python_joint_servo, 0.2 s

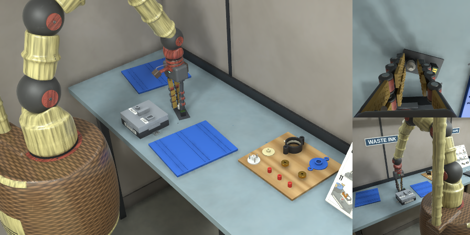R joints 3 19 41 89 0 30 9, 572 -26 34, 1 0 -100, -21 -98 0, 22. Torso joints 248. Base. Camera -620 -1279 1171, 56 60 -57, 68 -73 -9
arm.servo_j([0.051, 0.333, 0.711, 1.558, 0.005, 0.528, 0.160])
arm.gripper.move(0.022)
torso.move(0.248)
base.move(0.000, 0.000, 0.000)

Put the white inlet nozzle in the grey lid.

arm.servo_j([0.051, 0.333, 0.712, 1.558, 0.005, 0.527, 0.161])
arm.gripper.move(0.009)
